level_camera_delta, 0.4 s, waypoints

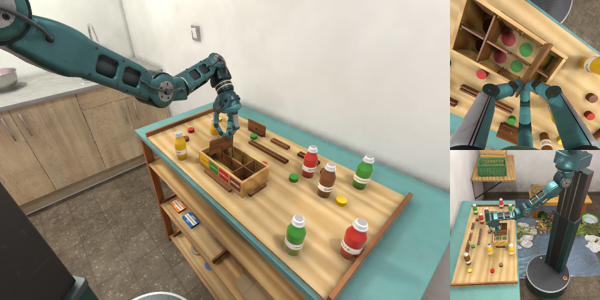R -9 444 740, -4 99 -14, -65 8 76, 0, tips 0 -12 153, 6 3 152, -6 3 152. Base. Camera 577, -2 57 82, 100 4 0

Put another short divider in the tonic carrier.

R504506502500500500505t500515492i481490487m517490487 B501500500
